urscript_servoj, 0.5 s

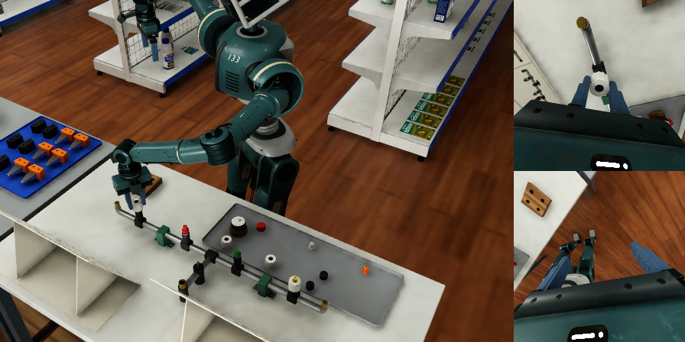R joints -11 113 36 128 -58 94 -131, 300 -296 1226, 0 0 -100, 0 -100 0, 110. L joints 87 35 -105 81 -89 74 139, 528 195 971, -1 -1 -100, -100 -5 1, 32. Torso joints 504. Base. Camera 721 1441 2127, -34 -68 -65, -90 44 1
servoj([-0.1937, 1.9725, 0.6302, 2.2388, -1.0038, 1.6336, -2.2893]) # right
rq_move(0) # right
servoj([1.5262, 0.6059, -1.8263, 1.4081, -1.5536, 1.2880, 2.4247]) # left
rq_move(180) # left
set_torso([0.504])
set_base([0.000, 0.000, 0.0000])

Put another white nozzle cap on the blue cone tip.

servoj([-0.1948, 1.9716, 0.6291, 2.2394, -1.0057, 1.6327, -2.2896]) # right
servoj([1.5170, 0.5964, -1.8542, 1.3981, -1.5545, 1.2541, 2.4256]) # left
rq_move(206) # left
